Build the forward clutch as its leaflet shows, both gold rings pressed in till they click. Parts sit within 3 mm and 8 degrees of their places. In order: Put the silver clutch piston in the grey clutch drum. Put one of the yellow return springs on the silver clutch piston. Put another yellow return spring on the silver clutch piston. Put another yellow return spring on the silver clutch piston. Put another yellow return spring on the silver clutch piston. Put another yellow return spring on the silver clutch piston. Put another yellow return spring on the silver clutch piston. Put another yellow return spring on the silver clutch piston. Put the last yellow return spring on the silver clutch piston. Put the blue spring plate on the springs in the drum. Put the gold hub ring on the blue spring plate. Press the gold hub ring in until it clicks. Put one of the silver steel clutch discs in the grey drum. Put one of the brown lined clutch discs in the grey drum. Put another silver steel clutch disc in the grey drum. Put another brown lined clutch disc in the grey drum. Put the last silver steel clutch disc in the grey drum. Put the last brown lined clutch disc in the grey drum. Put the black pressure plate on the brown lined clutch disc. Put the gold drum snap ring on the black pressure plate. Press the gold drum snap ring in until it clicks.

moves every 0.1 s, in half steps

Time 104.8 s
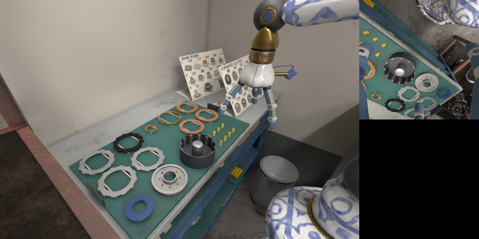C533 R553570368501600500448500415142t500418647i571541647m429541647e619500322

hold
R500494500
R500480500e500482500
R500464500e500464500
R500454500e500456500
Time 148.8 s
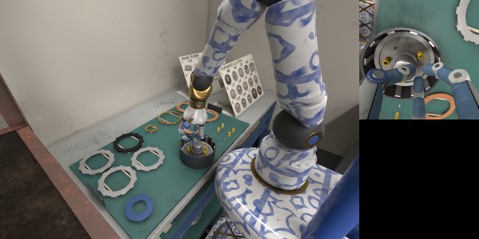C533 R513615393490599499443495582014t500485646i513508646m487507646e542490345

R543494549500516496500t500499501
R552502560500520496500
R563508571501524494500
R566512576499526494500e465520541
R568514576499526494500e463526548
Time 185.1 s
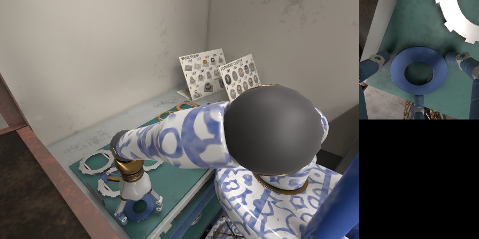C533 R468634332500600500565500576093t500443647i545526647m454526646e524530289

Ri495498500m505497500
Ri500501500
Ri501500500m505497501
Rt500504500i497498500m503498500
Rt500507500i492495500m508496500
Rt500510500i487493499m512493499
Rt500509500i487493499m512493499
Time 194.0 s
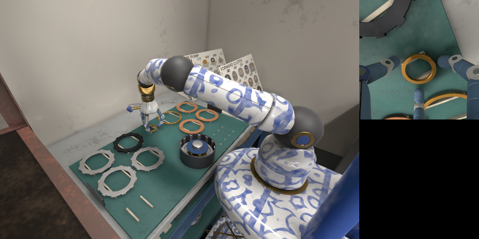C533 R464632438500600500519500598066t500459647i536520646m465521646e499542370

hold
R500504500
hold
hold
Rt500504499i498499500m502499500
Rt500506499i496498500m504498500
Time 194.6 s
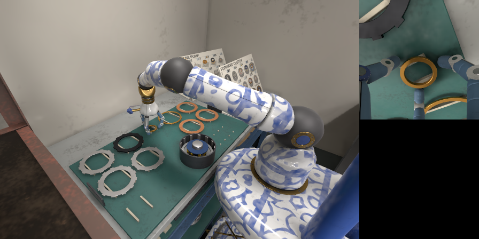C533 R464634438500600500519500598066t500459647i536520646m465521646e499542370

hold
Rt500505500i496498500m504498500
Rt500504500i496498500m504498500
Rt500501500i496498500m503498500
Rt500502500i498499500
Rt500505498i493497498m506496498
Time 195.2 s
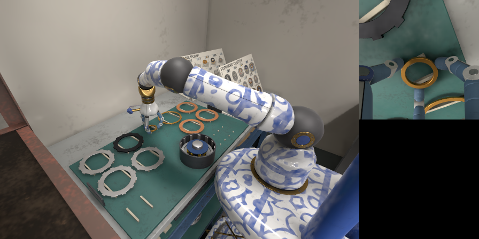C533 R464633438500600500519500598055t500465647i531518647m469518647e499542370

Rt500509498i489494497m511494497
hold
R502496500t500508498
R502488500
R502476498e501490490
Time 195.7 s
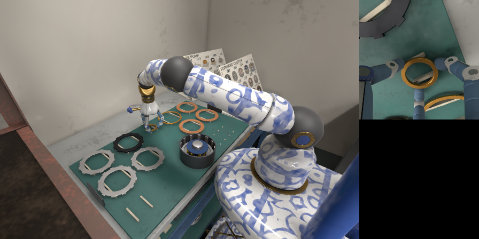C533 R464632438500600500519500598053t500466646i530517646m469518646e499542370

R507466493e502482482
R516462486
R529468475
R542478466
R556482452
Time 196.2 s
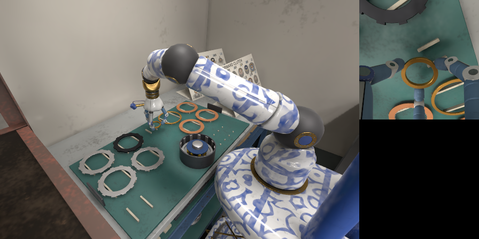C533 R472624431500600500519500598053t500466646i530517646m469518646e501533363

R567480441500500500500
R573478436e527440439
R578478434
R578480432
R578480434
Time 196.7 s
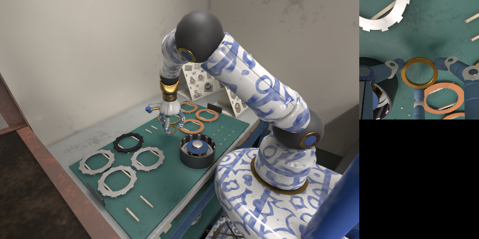C533 R492619413499600500518500598053t500466646i530517646m469518646e510515347

R578478434e548446449
R578478432
R578484434
R575490438500502498500
R564494447
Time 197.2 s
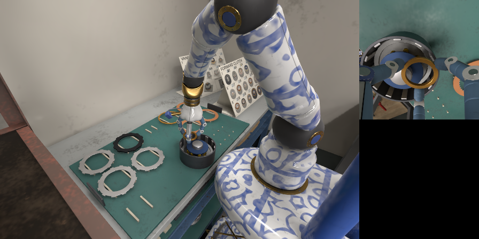C533 R513615395498600501519500598053t500466646i530517646m469518646e526500336

R549498457
R529504475e518492484
R515506488
hold
R502500500500500498500
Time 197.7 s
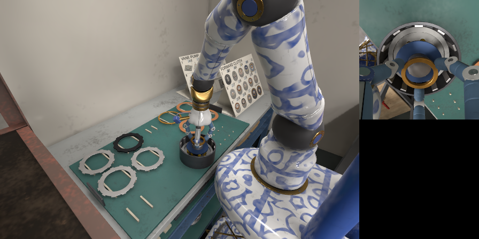C533 R519616390499600500519500598053t500466646i530517646m469518646e532497332

R500500500
hold
R500502500
R500510500
R498518498
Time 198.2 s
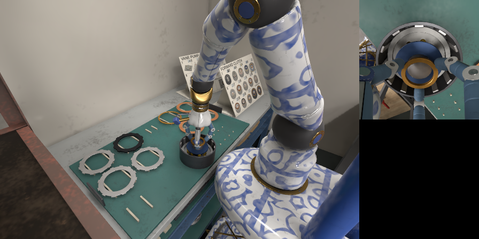C533 R518617390500600501519499598053t500466646i530517646m469518646e531497332

R500520498i491493497m511495497
R500518500
R500510500
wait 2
Rt500506499i492496498m508495498
Rt500502499i497499499m503498499
Rt500499500i501500500m499500500
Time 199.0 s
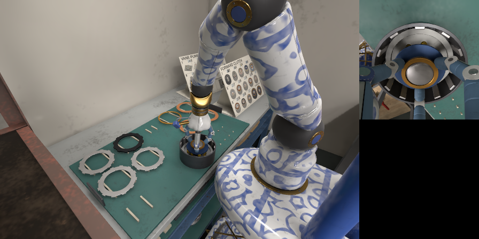C533 R518620390500600501519499598055t500466646i531517646m470519646e529499334

Rt500499500i501500500m499501500
Rt500498500i501500500m498501500
Rt500498500i502501500
Rm499501500
Rt500498500
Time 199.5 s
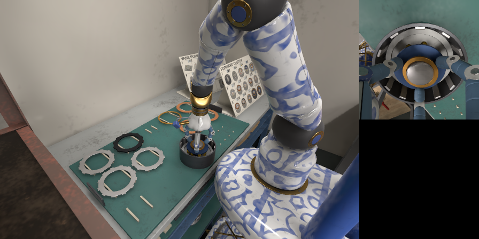C533 R518620390500600501519499598060t500463646i534518646m467520646e529499334

Ri500501500m500499500
R500494500
R500486500m499499500
R500482500
R500484500
hold
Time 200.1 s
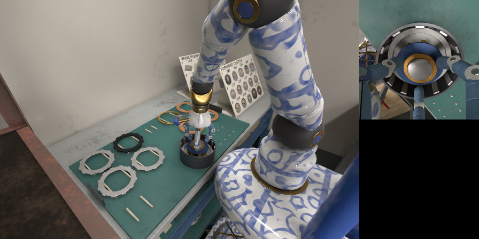C533 R518617390500600501519500598061t500462646i534519646m467519646e531497333

R500498500
hold
hold
Rt500505500i495498500m505498500
Ri491495500m509495500
Rt500505500i496498500m504498500
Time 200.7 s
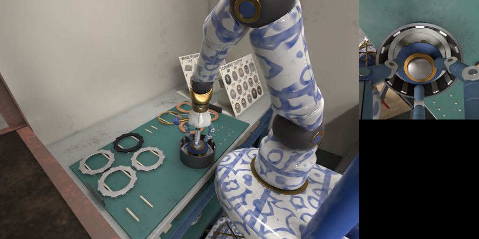C533 R518617390500600501519499598050t500466646i528516646m472516646e531497333

Rt500505500i496498500m504498500
Rt500502500i499500500m500499500
Rt500503499i495497499m505497499
Rt500502500i499499500m501499500
Rt500502500i498499500m502499500
Rt500505499i494497498m506497498
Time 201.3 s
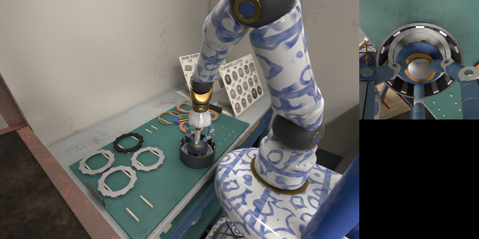C533 R518617390500600501519499598042t500471646i525514646m475514646e531497333

Rt500501500i499499500m501500500
R500502500t500499501i501501501m499501501
R502510502t500498501
R502516504i502501501
R500516502
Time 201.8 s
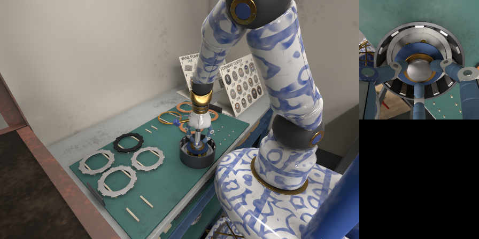C533 R519619390500600501519499598040t500472647i524514647m475514646e530498334

R500516500
R500522498
R500528498
R500532498i500501501
R498534498t500504499i496498500m504499500
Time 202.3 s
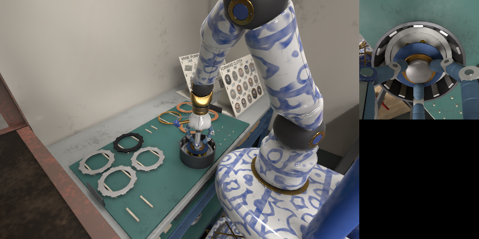C533 R519620390500600501519499598041t500471646i525513645m475513644e529498335

R498502502500500500500t500506499i494497499m506497500
hold
hold
hold
hold
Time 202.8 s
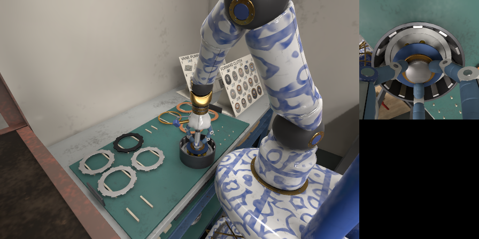C533 R518620390500600501519499598038t500472646i523513645m477513645e530498335

R500502502
hold
R500500500m504498499
R500494500t500502500i498499500m502499500
R500484500t500499500i501500500m500500499
R500478500498500500500t500498500i502501500m498501500
R500476500t500494500i505503501m495503501
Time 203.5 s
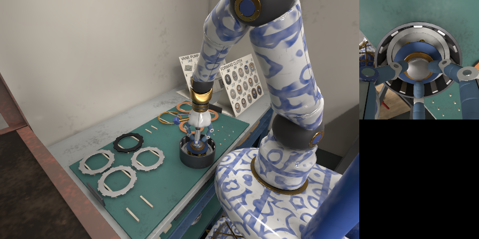C533 R518616390500600500519500598037t500472646i522512645m477513645e532497334

R500482500t500494500i506504501m494504501
Ri506504501m495503501
R500498500i504503501m496502501
hold
Rt500499500m498501500
